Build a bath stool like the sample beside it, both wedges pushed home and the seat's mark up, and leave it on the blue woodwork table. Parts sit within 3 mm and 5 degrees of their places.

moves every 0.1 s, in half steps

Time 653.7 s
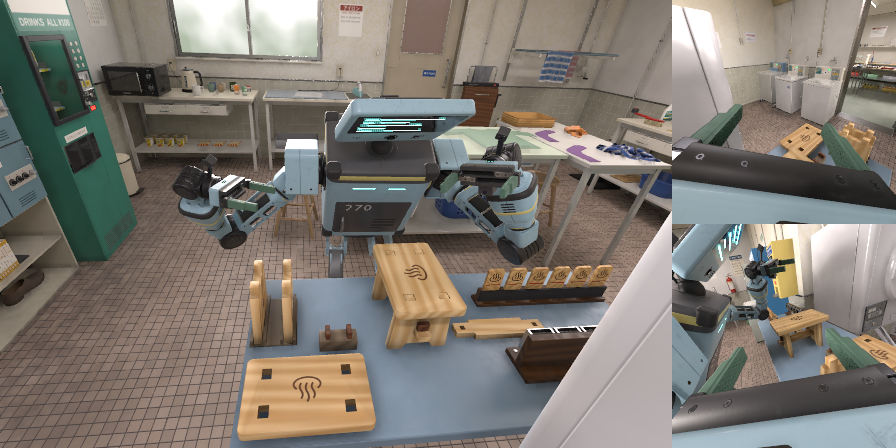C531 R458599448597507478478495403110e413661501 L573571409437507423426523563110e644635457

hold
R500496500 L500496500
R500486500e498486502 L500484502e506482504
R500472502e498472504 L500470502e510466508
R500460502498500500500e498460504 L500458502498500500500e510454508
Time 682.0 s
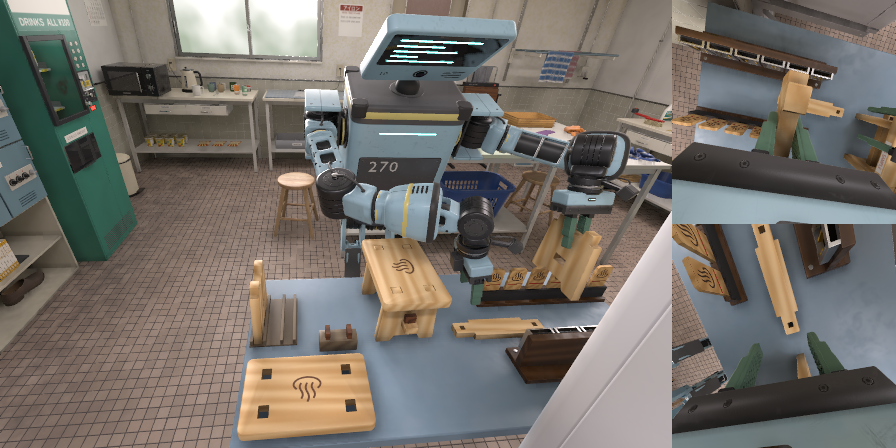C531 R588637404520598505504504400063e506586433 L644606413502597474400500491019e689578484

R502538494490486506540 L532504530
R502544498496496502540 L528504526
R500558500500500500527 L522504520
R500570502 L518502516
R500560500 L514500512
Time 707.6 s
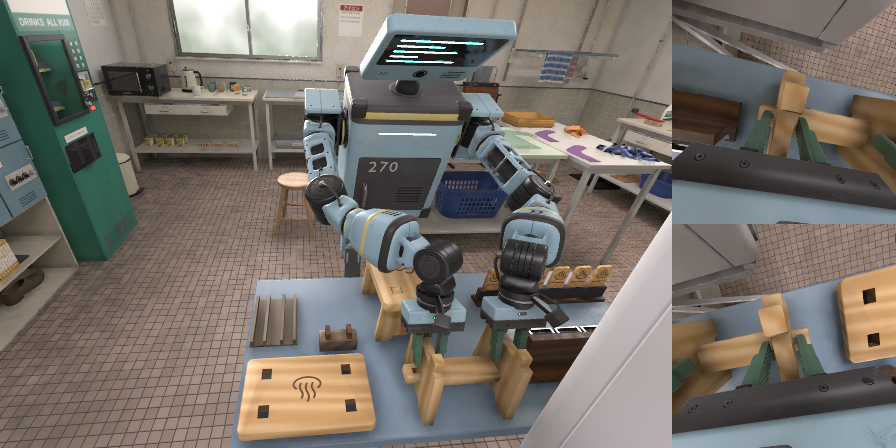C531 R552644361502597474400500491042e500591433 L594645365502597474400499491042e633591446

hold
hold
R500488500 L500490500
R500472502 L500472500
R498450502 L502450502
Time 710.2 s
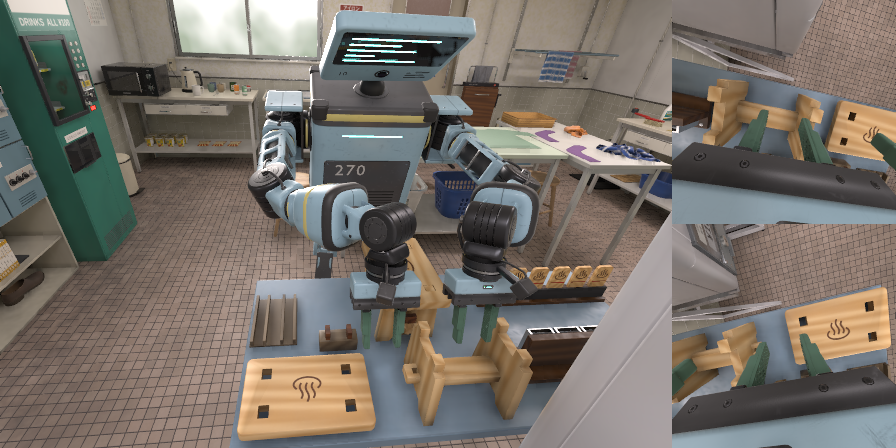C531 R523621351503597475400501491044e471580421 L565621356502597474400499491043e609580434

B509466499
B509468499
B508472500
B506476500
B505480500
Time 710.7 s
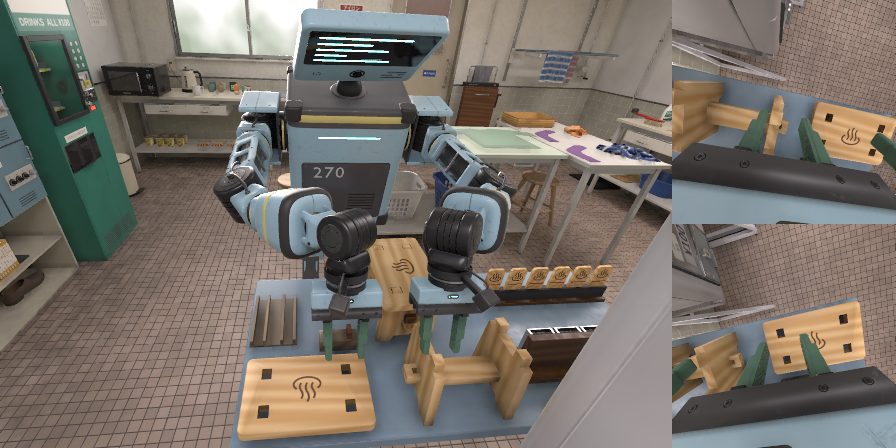C531 R508621346503597475400501492044e455580415 L550622350502597475400499491043e593580428

B504485500
B502491500
hold
hold
hold
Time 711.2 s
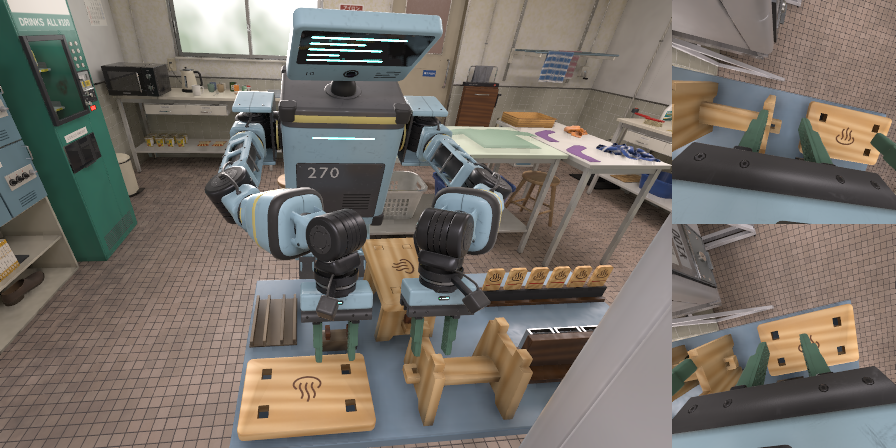C531 R505621345503597475400500492044e450580414 L547621349501597474400499491043e588580427

hold
hold
R494508506500488500500 L486502508502512500500
R490518514498472498500 L472504520504526500500
R480532526498454498500 L456510534506540498500
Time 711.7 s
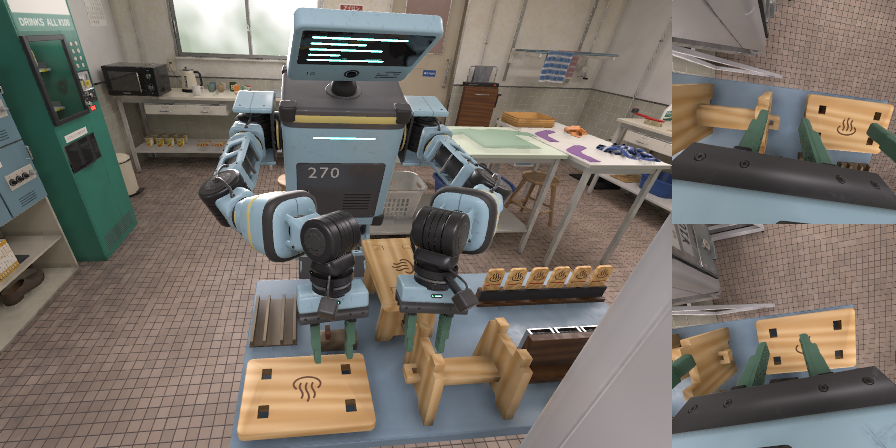C531 R503623347507596474403501478044e447582414 L543622352498597476400499504043e589581427

R474540534496440496500 L442516544506554498500
R468544542494432494500 L436526552508562500500
R466544548494428492503 L438534556508566500503
R466544554494430490500 L440542558506566502500
R464544558492432488500 L442544560504566502500
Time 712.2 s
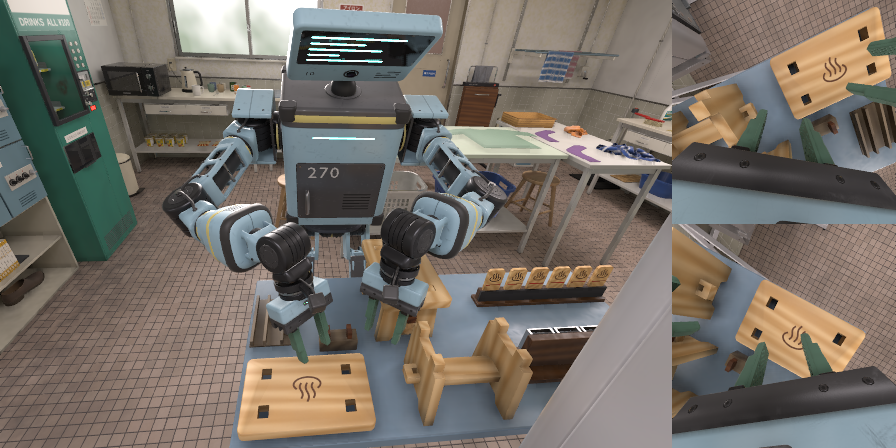C531 R495635359528594479435503424047e423593419 L527631367487598486419498559046e588586428

R462542562492434484500 L444546560502564504500
R460538566492436482500 L444544560500564504500
R458536570492440478500 L446546562498564504500
R456536574494442476503 L448544560496562506503
R458532574494448474500 L452542558496558506500
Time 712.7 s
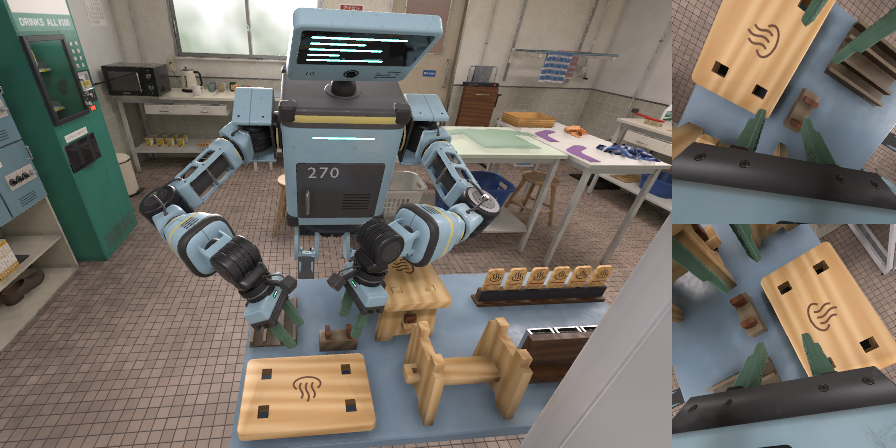C531 R483645378553585495487503401050e401602433 L512643384478597495466497594049e588594430

R462528568494456474500 L458536552494550504500
R470520552496468480500 L468528538494538504500
R480514536498480486500 L480520526496524504500
R490508518500490494500 L490508512498512502500
R498502506
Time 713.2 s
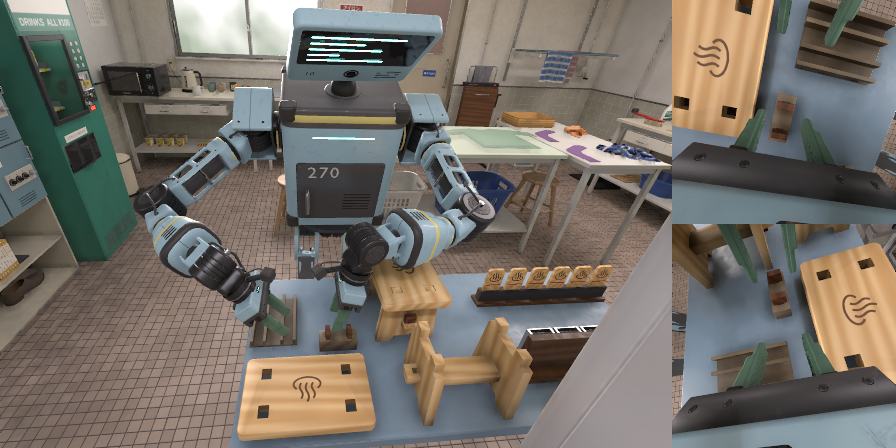C531 R478649388564577505509500400050e392606443 L506648391474597497492501600049e587599431

L500500500
R500500500500500500500
hold
L500502500500500500497
L498518500
L496534502
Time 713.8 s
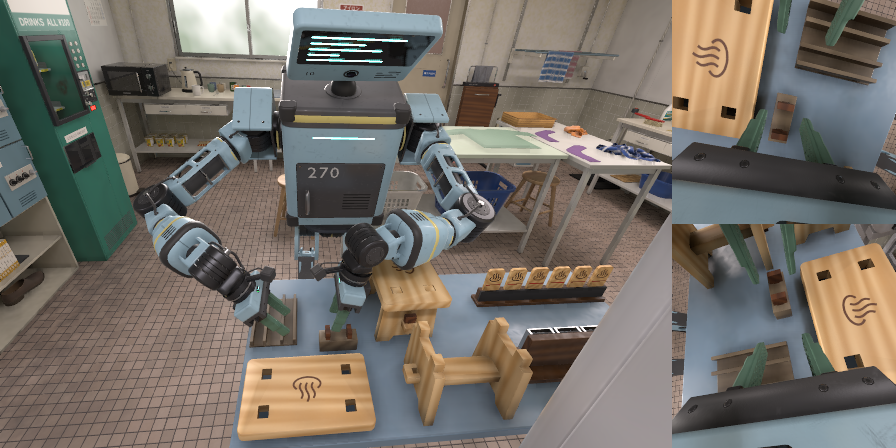C531 R478649388564577505509500400050e392606443 L506650391474597497491500600046e587599431

L494542502502498500500
L494540500502498500497
L494534500500500500500
L492526500
L496514500
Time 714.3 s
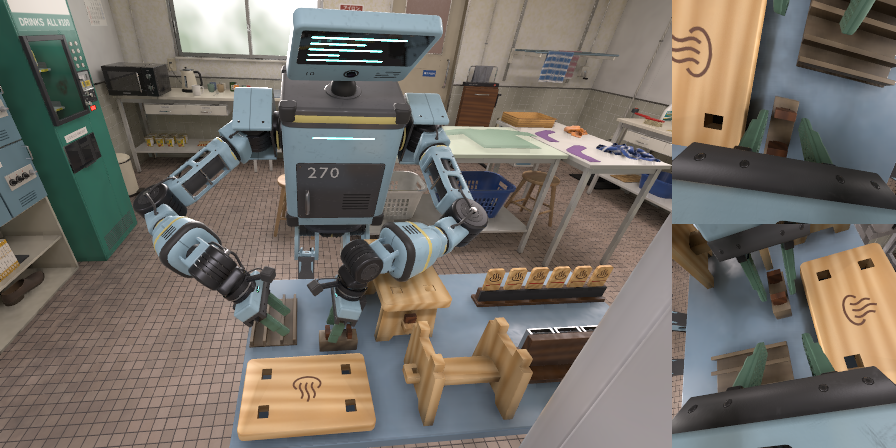C531 R478649388564577505509500400050e392606443 L504659392474597498491500600043e584604433

hold
hold
L500500500500500500460
L500500500500500500460
L500500500500500500460
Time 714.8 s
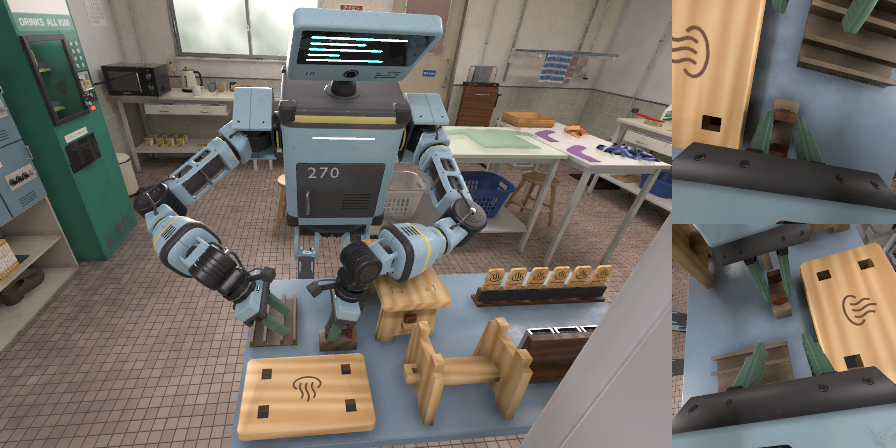C531 R478649388564577505509500400050e392606443 L504660392474597498491500600027e584604433

L500500500500500500472
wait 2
L500498500
L500486500
L500472498
L500462498
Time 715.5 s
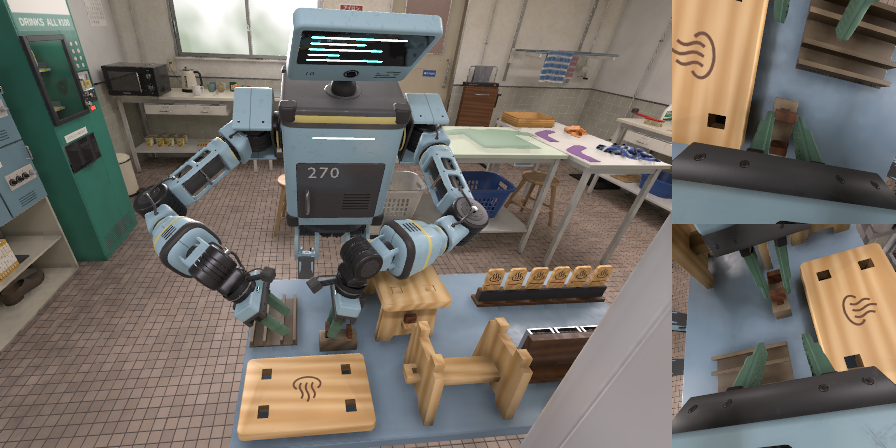C531 R478649388564577505509500400050e392606443 L504656392474597498491500600027e584603432

L500460500
L500464502
L500470502
L500482500
hold
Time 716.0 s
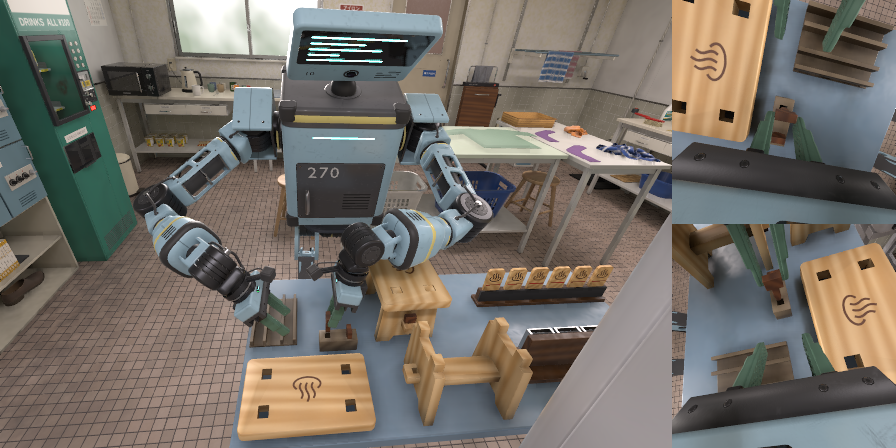C531 R478649388564577505509500400050e392606443 L504649392474597498491500600027e585599431

hold
hold
L506482498
L516460496
R504500500 L526436494
R508500500 L534420492
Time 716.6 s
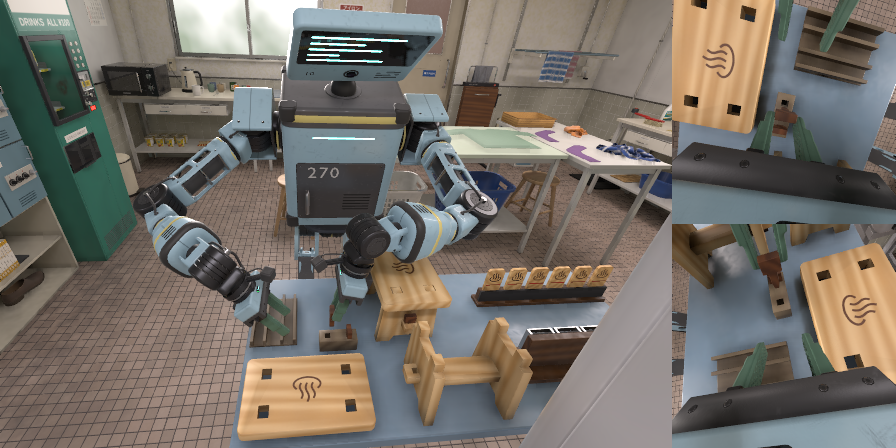C531 R478649388564577505509500400050e392606443 L507641391474597498491500600027e588595430

R510500500 L540408490
R512500502 L548408490
R516500502 L558416488
R520500502 L570424484
R522500502 L582440482
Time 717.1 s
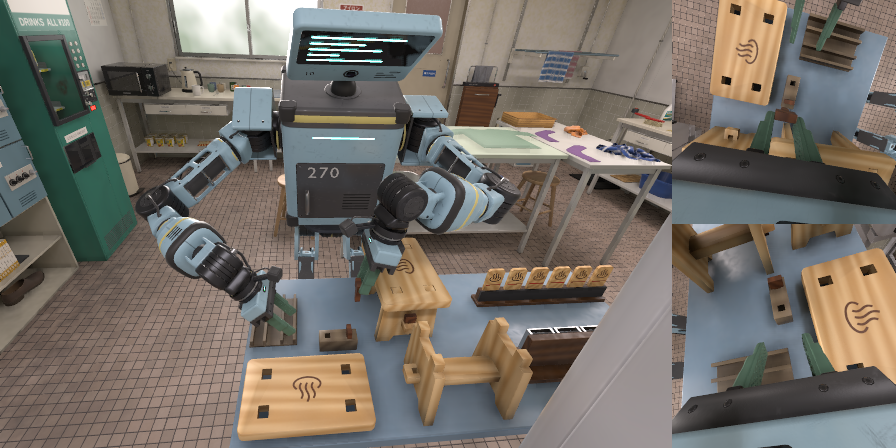C531 R482649388564577505509500400050e394607442 L521618388474597498491500600027e598583430

R524500502 L590458480
R526500502500498500500 L598476476
R526500502 L602488476
R526498502 L604496476
R528498502 L602500476
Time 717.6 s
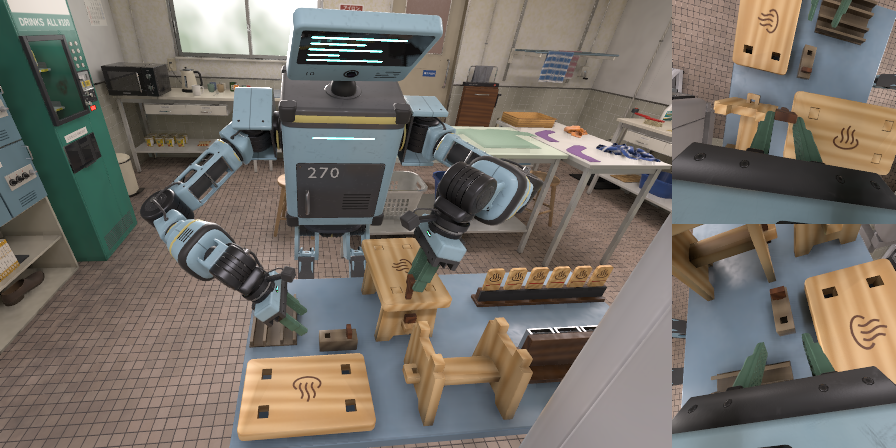C531 R489649389564577506509500400050e398608439 L547611381474597498491500600027e612580436

R526498502 L602500476
R526500502 L602502476
R528500502 L604502476
R526500502 L604502476
R526500502 L604502476
